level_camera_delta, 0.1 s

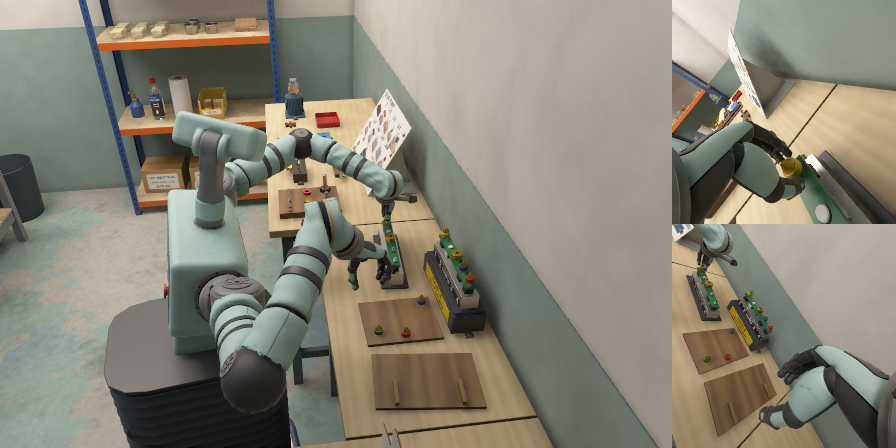R 54 667 802, 0 100 0, 90 0 44, 42, tips 13 12 105, 18 66 105, 3 67 105. L 150 903 1398, 0 100 0, -1 0 -100, 28, tips 13 -19 104, 18 -59 105, 3 -60 105. Base. Camera 1002, -1 55 83, 100 1 0

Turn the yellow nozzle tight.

R500500500500500500501t500499500i500500500m500500500 L500500500500500500493t500497500i500505500m500504500 B500500500
